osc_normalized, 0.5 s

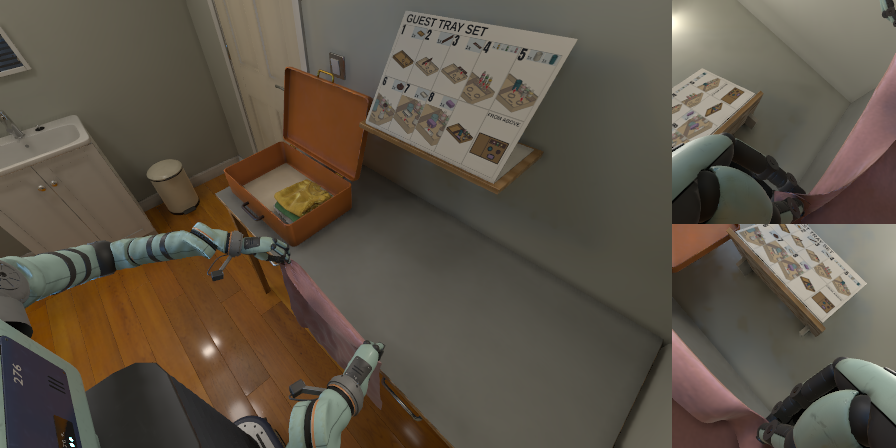R 502 -183 198, 51 9 -85, 84 15 52, 0, tips 19 38 103, 18 46 106, 5 40 103. L 506 148 197, 43 -29 -85, -71 48 -52, 0, tips 15 -41 102, 20 -50 106, 3 -44 104. Base. Camera 319 -344 836, 42 56 -72, 75 -65 -7

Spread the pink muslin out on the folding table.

[0.157, -0.031, -0.499, -0.031, 0.137, -0.012, 1.00, 0.000, 0.000, 0.000, 0.000, 0.000, 0.000, 0.000, 0.000, 0.000, 0.150, -0.020, -0.500, 0.075, 0.115, 0.029, 1.00, 0.017, -0.101, -0.080, -0.007, 0.075, -0.054, 0.006, 0.043, -0.026, 0.000, 0.000, 0.000]
